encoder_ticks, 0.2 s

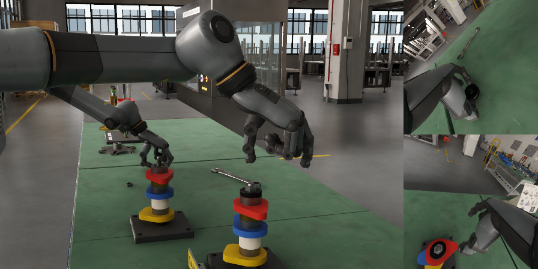R joints 51 102 -47 108 77 -63 75, 600 -452 239, 13 22 -97, 77 -64 -4, 48, tips 17 2 123, 27 90 125, 6 43 75, -13 40 67. L joints 46 92 -71 112 68 -27 26, 570 354 11, 1 -1 -100, -94 34 -1, 20, tips 17 -21 108, 26 -70 109, 6 -44 66, -13 -42 58. Torso joints 626. Base. Camera 274 -1059 415, 30 93 -20, 95 -31 0
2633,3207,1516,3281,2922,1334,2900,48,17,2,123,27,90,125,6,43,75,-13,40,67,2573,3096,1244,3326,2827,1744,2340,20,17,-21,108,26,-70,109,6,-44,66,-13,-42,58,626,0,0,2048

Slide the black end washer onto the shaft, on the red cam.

2633,3207,1516,3281,2922,1334,2900,48,17,3,123,28,90,125,6,43,75,-13,40,67,2585,3109,1254,3346,2839,1726,2343,5,17,-29,105,25,-60,105,6,-44,64,-13,-42,58,626,0,0,2048
